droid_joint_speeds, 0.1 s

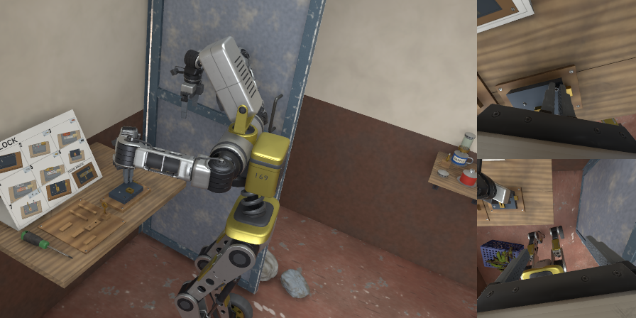R joints 134 51 -97 121 -53 99 -109, 304 -181 1152, 0 0 -100, 0 -100 0, 110. L joints 92 8 -110 76 -83 71 -153, 473 0 868, 0 0 -100, -64 -77 0, 8. Torso joints 412. Base. Camera -237 1425 2005, 16 -83 -53, -95 -27 14

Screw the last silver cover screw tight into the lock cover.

[0.00, 0.00, 0.00, 0.00, 0.00, 0.00, 0.00, 0.00, 0.00, 0.00, 0.00, -0.01, 0.00, 0.00, -0.06, 1.00, 0.000, 0.000, 0.000, 0.00]
